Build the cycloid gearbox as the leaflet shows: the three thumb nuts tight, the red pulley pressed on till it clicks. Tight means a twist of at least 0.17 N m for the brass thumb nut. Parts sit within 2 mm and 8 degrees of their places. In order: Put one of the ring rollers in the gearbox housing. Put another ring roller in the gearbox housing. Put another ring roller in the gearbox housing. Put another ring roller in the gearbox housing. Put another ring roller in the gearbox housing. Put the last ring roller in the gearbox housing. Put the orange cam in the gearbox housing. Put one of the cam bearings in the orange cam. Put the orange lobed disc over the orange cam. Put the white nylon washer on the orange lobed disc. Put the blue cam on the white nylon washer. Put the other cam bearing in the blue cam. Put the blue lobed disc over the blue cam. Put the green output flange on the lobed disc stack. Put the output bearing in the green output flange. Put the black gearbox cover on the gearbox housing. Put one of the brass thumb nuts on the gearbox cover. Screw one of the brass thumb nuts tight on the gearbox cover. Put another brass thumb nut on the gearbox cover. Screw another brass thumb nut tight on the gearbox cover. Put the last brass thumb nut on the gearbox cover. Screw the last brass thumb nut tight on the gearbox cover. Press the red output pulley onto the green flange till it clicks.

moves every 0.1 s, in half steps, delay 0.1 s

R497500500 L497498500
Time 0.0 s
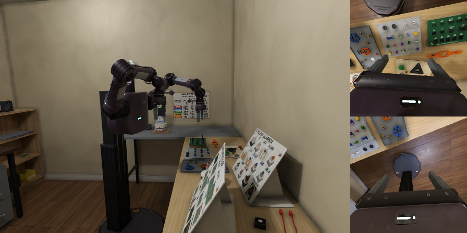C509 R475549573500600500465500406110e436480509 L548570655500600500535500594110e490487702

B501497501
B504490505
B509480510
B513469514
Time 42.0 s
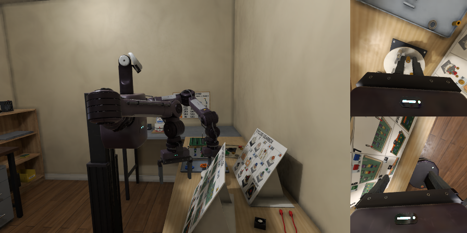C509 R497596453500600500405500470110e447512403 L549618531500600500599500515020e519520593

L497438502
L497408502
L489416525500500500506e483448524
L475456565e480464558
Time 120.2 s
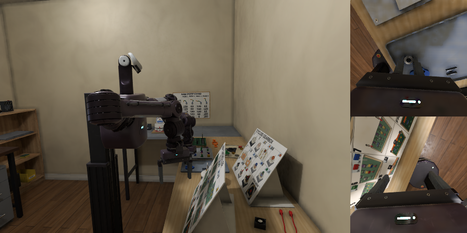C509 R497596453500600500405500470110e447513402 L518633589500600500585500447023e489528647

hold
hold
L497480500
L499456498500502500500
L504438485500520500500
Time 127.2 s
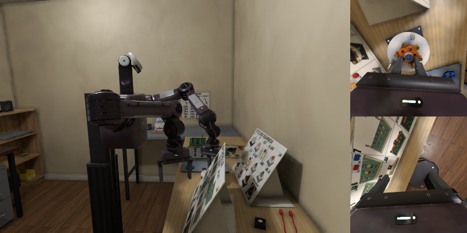C509 R497596453500600500405500470110e447513402 L548614523500600500415500552031e517509581

L478420538500496500500
L461454572500492500500
L448486596500490500500e480478593
L443504602498490501500e477488595
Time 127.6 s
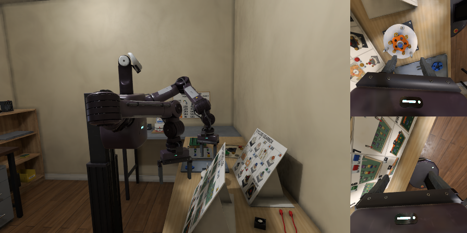C509 R497596453500600500405500470110e447513402 L542600534501600500413501549070e513499593

L443518599498490501500
L445532595501490502500
L449546590501492502500e483542583
L451558584500492500500e485566582
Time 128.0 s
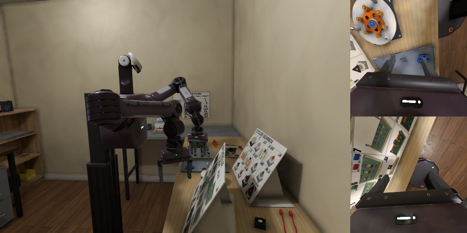C509 R497596453500600500405500470110e446513402 L530606555500600499409501542071e507499614

L457562575500492500500e482566574
L463556565e480564558
L471544550501496502500e482560547
L480530534e484548536
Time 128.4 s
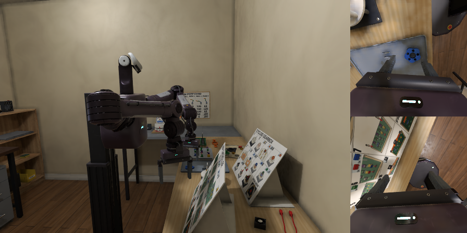C509 R497596453500600500405500470110e446513402 L521618570500600499408500538071e502513632

L487516519502498499500e489530523
L493506507
L498500501
hold
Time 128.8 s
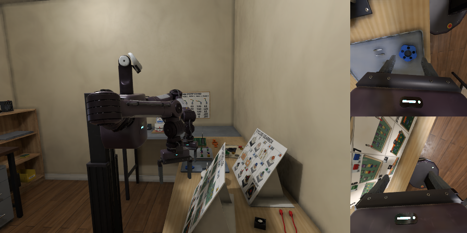C509 R497596453500600500405500470110e447513402 L519622574500600500407500537071e499520637

hold
hold
L498500501498478501500
L498500501498452501500
L498498501500436500500
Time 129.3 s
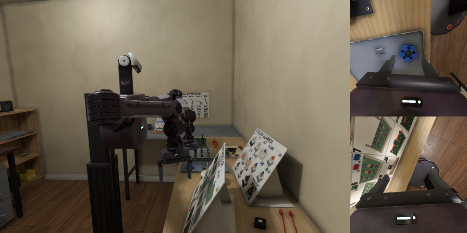C509 R497596453500600500405500470110e447513402 L519622574500600500405500531071e499520637

L498498501500426500500
L497500500500420500500e501504502
L498500501500418500500
L498498501500420500500
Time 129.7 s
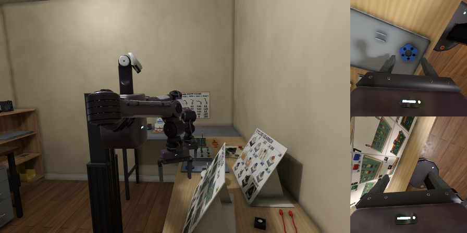C509 R497596453500600500405500470110e447513402 L519622574500600500403500477071e499522638

L498498501500426500500
L498498501500442500500
L498500501500458500500
L497500500500478500500
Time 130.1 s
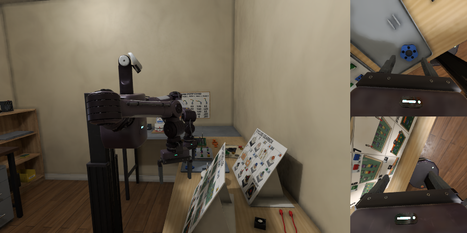C509 R497596453500600500405500470110e447513402 L519622574500600499429499430071e498524639

hold
hold
hold
hold
L498498501500478500500e502496496
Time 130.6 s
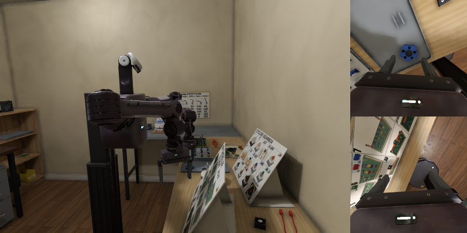C509 R497596453500600500405500470110e447513402 L519622574500600499436499423071e499524639

L498498501500454500500
L499498498500436500500
L499498498500424500500
L497500500500420500500
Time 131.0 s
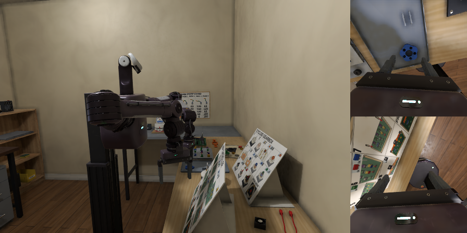C509 R497596453500600500405500470110e446514402 L519622573500600499462499407071e498525639

L497500500500420500500e504504495
L497500500500420500500
L499500498500426500500
L497500500500442500500
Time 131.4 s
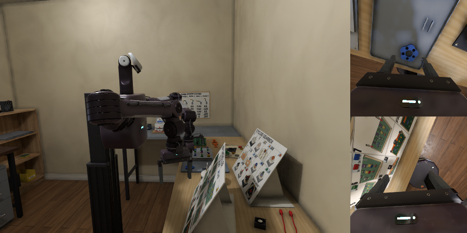C509 R497596453500600500405500470110e447513402 L519622573500600499523499403071e498526639

L497498500500458500500
L497498500500478500500
hold
hold
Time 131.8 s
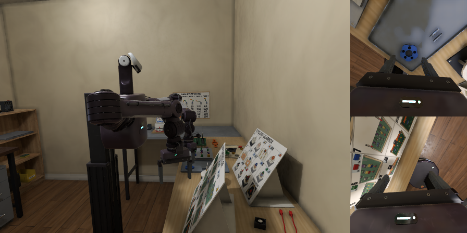C509 R497596453500600500405500470110e447513402 L519622573500600499553500415071e498527639

hold
hold
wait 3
L499514498
L499528498
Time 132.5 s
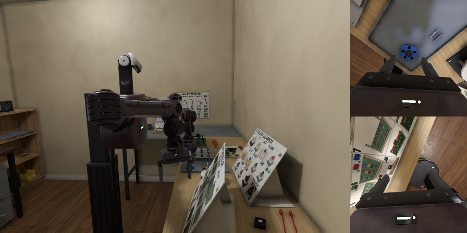C509 R497596453500600500405500470110e447513402 L519622573500600499553499415071e498527639

L498534501
L498536501e509512491
L498532501e510508490
L497526500500500500460
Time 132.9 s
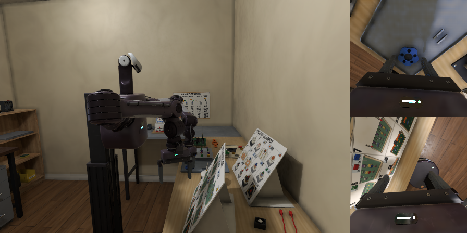C509 R497596453500600500405500470110e447513402 L519630572500600499553500415071e500530638

L497514500500500500460
L500504500499500498460
L498500501499500498460
L497500502500500500490
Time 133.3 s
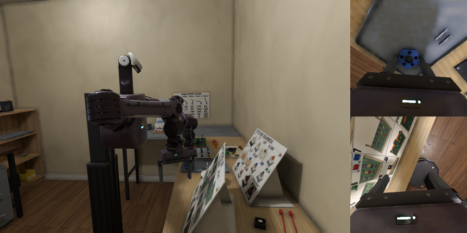C509 R497596453500600500405500470110e447513402 L519633572500600499553499415060e501531637

L498500501500500500490
L498500501500500500490
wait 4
L498480501
L499458498500498500500
L507434485500492500500
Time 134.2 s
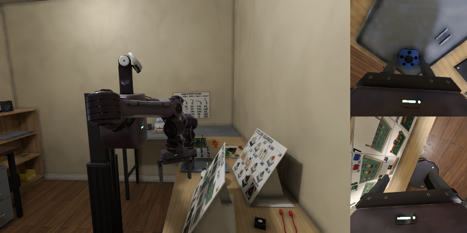C509 R497596453500600500405500470110e447513402 L519631572500600499553499415059e500531637

L514422468500486500500e517454476
L529432440500474500500e541436437
L540450418503462500500e555444412
L544460407501458502500e551454402
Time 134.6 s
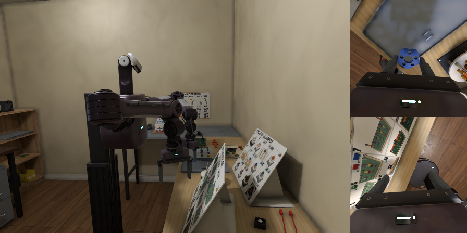C509 R497596454500600500405500470110e447513402 L522617565500600499563499422059e504521632

L546462406500458500500e539460406
L547464408499458498500e533476408
L543468408499456498500e526480405
L544474407499456498500e520482400
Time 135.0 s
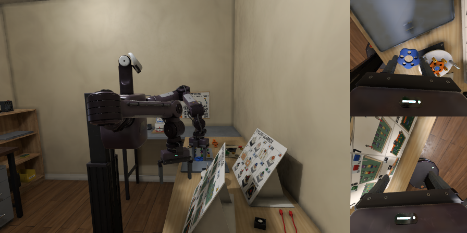C509 R497596453500600500405500470110e447513402 L533608544500600500584500446059e514513611

L546480409499458498500e515496401
L541488419497462500500e510506414
L533492432497468500500e504504423
L524494454499478498500e498494438
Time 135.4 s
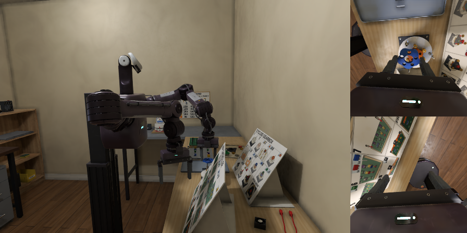C509 R497596453500600500405500470110e447513402 L543604524500600500597500476059e518511590

L514498471499486498500e496494456
L506498488499492498500
hold
hold
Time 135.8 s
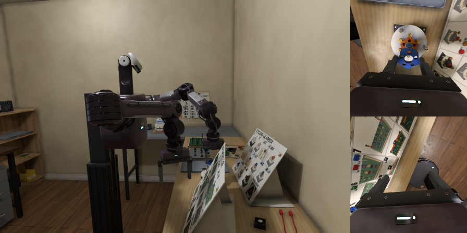C509 R497596453500600500405500470110e447513402 L548604517500600500599500488059e517510581

hold
hold
hold
L498516511496500501500
L499534520491500501500
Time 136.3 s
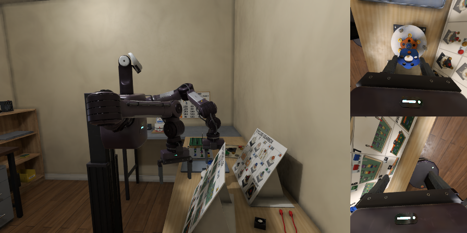C509 R497596453500600500405500470110e447513402 L548604517500600500599499488059e517510581

L501540526490500503500
L500536524490500503500
L499528516493500500500
L497520507
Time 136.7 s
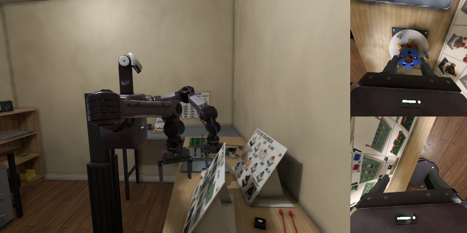C509 R497596453500600500405500470110e447513402 L548612521499600493599500488059e519515589

L497514502
L498512501
L500506503
L499502506
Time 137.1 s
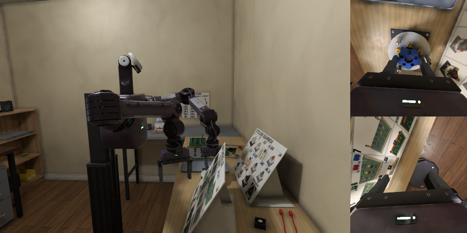C509 R497596453500600500405500470110e446513402 L548616522499600492599500488059e519517590

L498500504
L498502501
L498502497
L497500495
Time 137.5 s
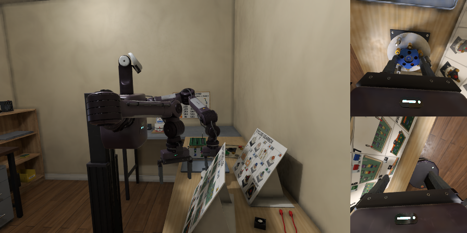C509 R497596453500600500405500470110e447513402 L548616522499600492599500488059e519518590

hold
hold
L498498501
L498498504
L499498506500500500500
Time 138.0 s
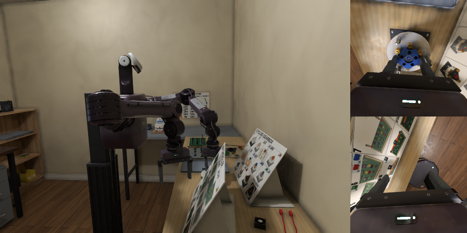C509 R497596453500600500405500470110e446513402 L548617521499600492599500488059e519518589

L499500506503500500500
L498500504506500498500
L497500502508500497500
L497498500
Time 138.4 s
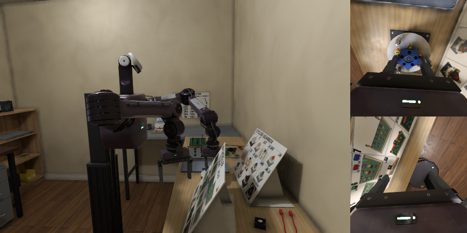C509 R497596453500600500405500470110e446513402 L548617522499600494599500488059e519518588

L498498497503500500500
L499498498503500500500
L497500500506500498500
L497500502509500499500
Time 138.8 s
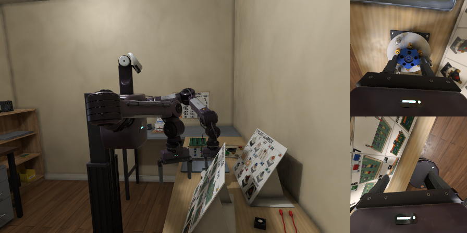C509 R497596453500600500405500470110e447513402 L548617522500600498599500488059e519517585

L498500504507500500500
L499500506
hold
L498500504496500501500
